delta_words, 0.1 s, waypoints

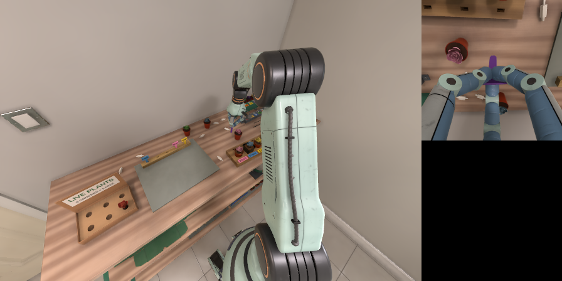R 125 505 610, -3 100 5, -100 -3 -3, 1, tips 0 -7 147, 7 3 146, -9 6 148. Base. Head -33 46. Camera 1534, 0 72 69, 100 0 0

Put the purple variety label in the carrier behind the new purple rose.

R right 77 away 17 tipright 1 close 1t500507496i492496495m510493494 B500500500 E504500
